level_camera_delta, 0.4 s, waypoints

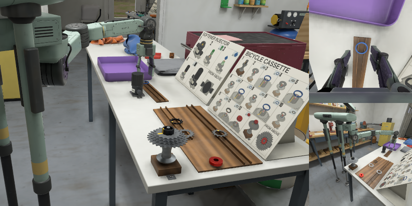R -27 453 1537, -1 100 -1, 90 1 43, 55. Base. Camera 1322, 2 37 93, 100 -5 0

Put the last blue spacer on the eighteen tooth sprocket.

R503537502501500500500 B500500500
